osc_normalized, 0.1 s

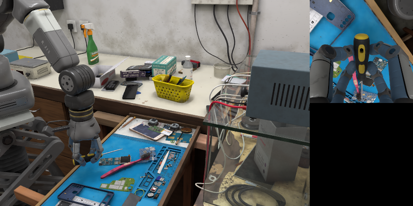R 153 -411 711, -5 -3 -100, 83 55 -6, 25, tips 0 -20 123, 21 0 123, 0 19 122, -18 0 122. Camera -57 -1016 1168, 54 72 -43, 79 -61 -3

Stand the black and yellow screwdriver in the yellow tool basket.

[0.083, 0.041, 0.142, -0.115, 0.005, 0.190, 0.83, 0.000, 0.000, 0.000, 0.000, 0.000, 0.000, 0.000, 0.000, 0.000, 0.000, 0.000, 0.000]
